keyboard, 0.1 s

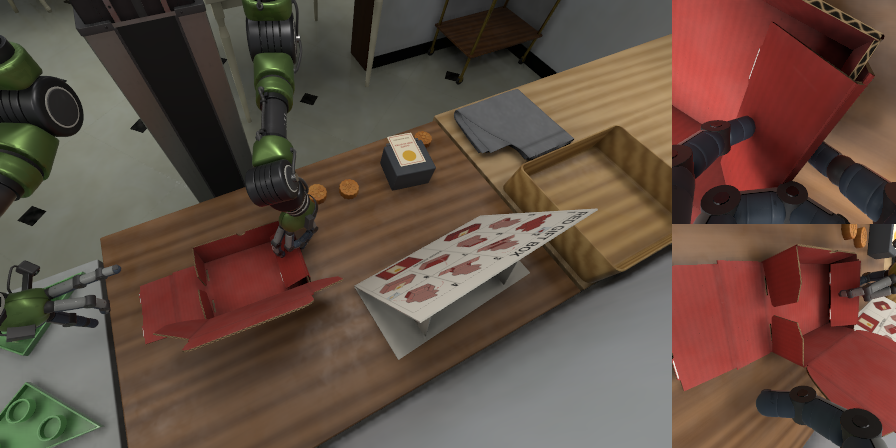R -406 584 138, 71 64 30, 59 -77 24, 126, tips 0 -104 126, 12 104 128, -12 -11 130. L -79 677 288, -14 94 -32, 71 32 63, 9, tips 0 23 143, 12 -28 150, -12 22 96. Base. Camera 736, 3 88 47, 100 -3 0

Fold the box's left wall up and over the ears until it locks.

L> x9 thumb 0 -7 2 index 0 -8 -1
